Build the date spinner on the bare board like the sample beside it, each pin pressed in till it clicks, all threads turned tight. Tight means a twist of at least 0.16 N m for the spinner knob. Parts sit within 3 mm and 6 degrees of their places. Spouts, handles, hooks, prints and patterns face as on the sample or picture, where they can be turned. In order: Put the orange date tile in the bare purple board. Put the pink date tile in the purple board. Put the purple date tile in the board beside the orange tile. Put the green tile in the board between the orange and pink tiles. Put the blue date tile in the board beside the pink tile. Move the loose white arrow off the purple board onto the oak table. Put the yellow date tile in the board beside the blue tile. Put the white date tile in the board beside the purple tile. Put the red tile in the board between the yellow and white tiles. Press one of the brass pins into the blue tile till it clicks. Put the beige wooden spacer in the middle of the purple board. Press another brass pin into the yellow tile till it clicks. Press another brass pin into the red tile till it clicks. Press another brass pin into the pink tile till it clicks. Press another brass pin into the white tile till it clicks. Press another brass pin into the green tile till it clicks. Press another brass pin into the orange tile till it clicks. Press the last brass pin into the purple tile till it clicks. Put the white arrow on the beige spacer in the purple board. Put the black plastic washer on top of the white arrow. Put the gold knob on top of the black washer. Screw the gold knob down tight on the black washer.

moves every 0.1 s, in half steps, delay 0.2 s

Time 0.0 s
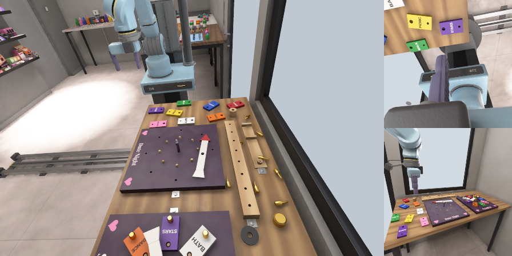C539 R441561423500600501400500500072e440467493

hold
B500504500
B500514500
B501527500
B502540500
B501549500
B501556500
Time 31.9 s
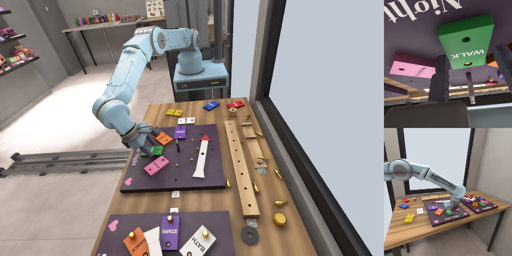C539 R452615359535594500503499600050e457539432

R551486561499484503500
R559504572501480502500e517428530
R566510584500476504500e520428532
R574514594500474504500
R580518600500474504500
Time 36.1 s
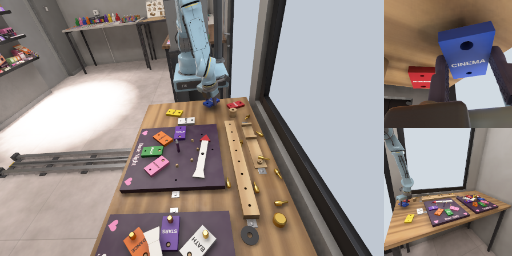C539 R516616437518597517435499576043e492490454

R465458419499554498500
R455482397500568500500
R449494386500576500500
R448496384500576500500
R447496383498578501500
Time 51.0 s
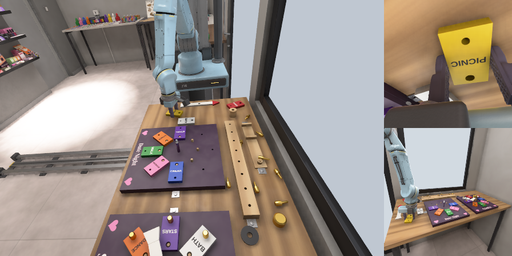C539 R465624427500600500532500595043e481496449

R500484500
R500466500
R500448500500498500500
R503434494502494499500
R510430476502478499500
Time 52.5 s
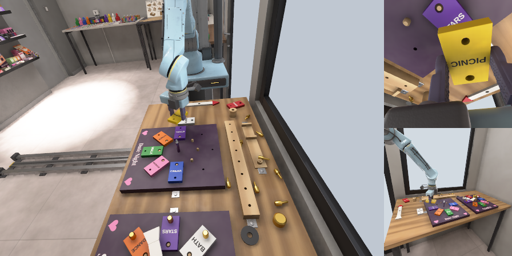C539 R482602386499600502412499547043e489496449

R540496404499404498500
R538500412499412498500
R534506421500424500500
R528518431500434500500
R523548448499450498500
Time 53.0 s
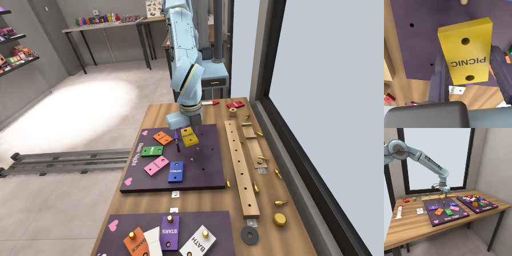C539 R492601360500600502409500459043e487515435

R515568466499466498500
R507560484
R502540496498496501500
R500518500
hold
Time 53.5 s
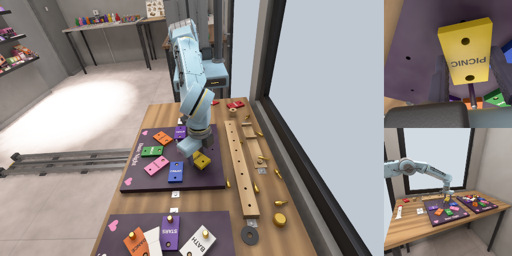C539 R496614349500600502428501431043e489537427

R498500501
hold
R500502500
R500504500500502500500
R498510501
R498516501
R500518500
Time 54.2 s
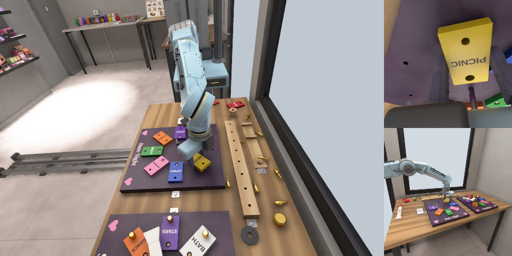C539 R496615350499600501428500431043e489538426

R500516500
R500512500
hold
hold
R501502502500500500510
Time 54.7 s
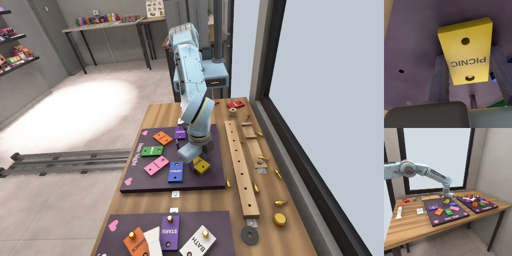C539 R496619350499600501428500431043e489540426

R501502502500500500507
R500500500
hold
hold
hold
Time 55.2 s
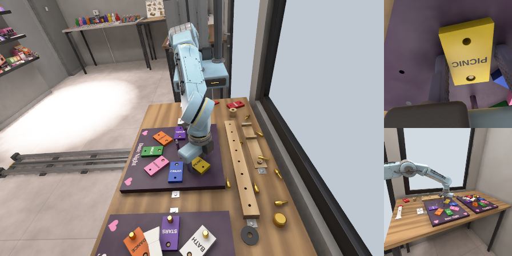C539 R496620350499600501427500431050e489540426

R500484500
R500466504
R496452525500494500500
R493448548503486501504
R488464569504478502500
R484490581502474503500
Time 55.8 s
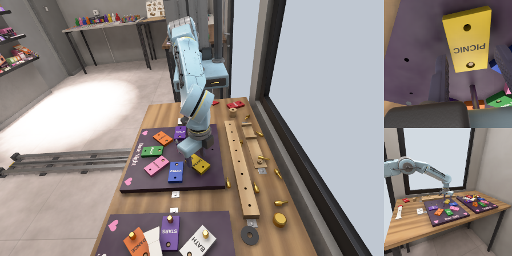C539 R496613352499600501429500430050e488533428

R479500585502472503500
R477500598505468504500
R474504609505466504500
R473504619503462505500
R471502620503462505500
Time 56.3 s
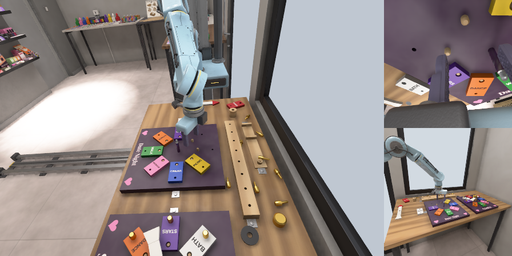C539 R491609374496600503448500414054e482510439

R473504619503462505500
R474508616503462505500
R477518605503466505500
R479530585503472505500
R489536550502484503500
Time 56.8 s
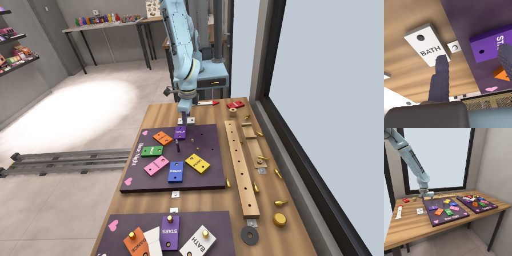C539 R484610410490599502486500401054e479491454

R495532524501494502500
R498520505500498500500
hold
hold
hold
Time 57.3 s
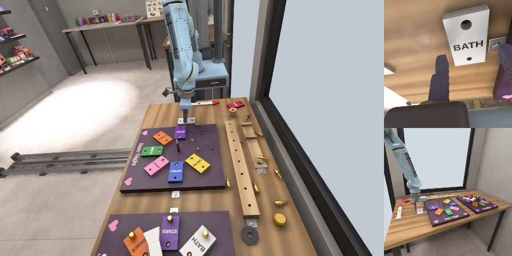C539 R482617419488599501497501400054e481492453

R500506500
R500514500
R501522497
R501526497
R501522497
R501514497
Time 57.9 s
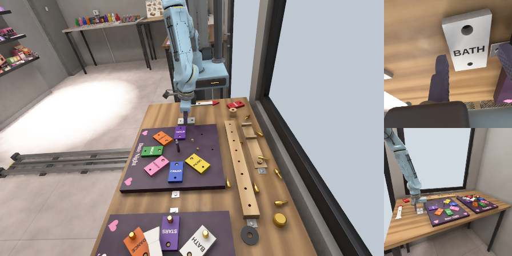C539 R481620419488599501497501400054e481494450

R499506498
hold
hold
R500502500500500500486
hold
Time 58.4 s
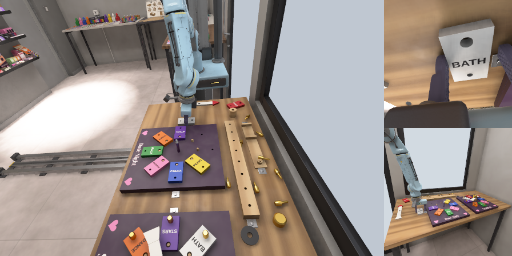C539 R482624419488599501497501400054e482497448

hold
R500500500
hold
R500500500500500500495
hold
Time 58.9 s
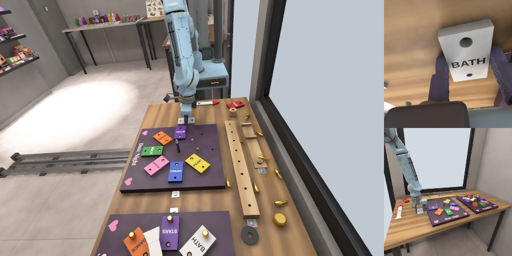C539 R482624418488599501497501400043e482497448

hold
R500486500
R500468500500502500500
R502446495500512500500
R507436484500526500500
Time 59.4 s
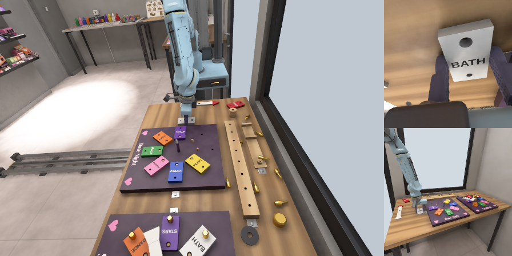C539 R482623418488599501497501400043e482496449

R513448465500554500500
R518470451500580500500
R522490442502594499500
R524498441500596500500
R523502439501596502500
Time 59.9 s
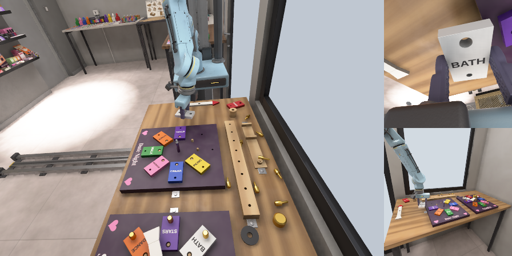C539 R485609410490599507449501414043e483492452

R525504438500598500500
R523504439500598500500
R523504439500598500500
R523504439500596500500
R525504438498596501500
